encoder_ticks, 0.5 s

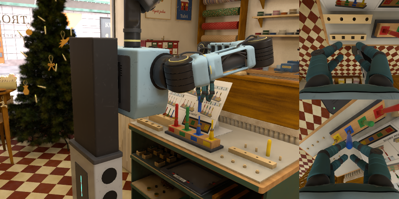R joints 105 27 -95 105 -76 89 -163, 415 -43 222, 0 0 -100, 50 87 0, 12, tips 18 -13 131, 19 15 131, -19 9 129, -19 -11 129. L joints 117 77 -111 128 -82 90 -40, 371 281 195, 0 -1 -100, 0 -100 1, 30, tips 18 23 131, 19 -23 131, -19 -23 131, -19 23 131. Torso joints 690. Base. Camera -482 -801 481, 59 77 -23, 79 -61 1
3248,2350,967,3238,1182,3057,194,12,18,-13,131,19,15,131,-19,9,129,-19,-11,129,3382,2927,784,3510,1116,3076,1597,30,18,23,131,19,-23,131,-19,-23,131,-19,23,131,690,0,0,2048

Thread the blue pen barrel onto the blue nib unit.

3247,2351,967,3239,1182,3056,195,0,18,-6,129,19,2,126,-19,3,127,-19,-4,127,3382,2927,784,3510,1116,3076,1597,30,18,24,131,19,-23,131,-19,-22,131,-19,23,131,690,0,0,2048
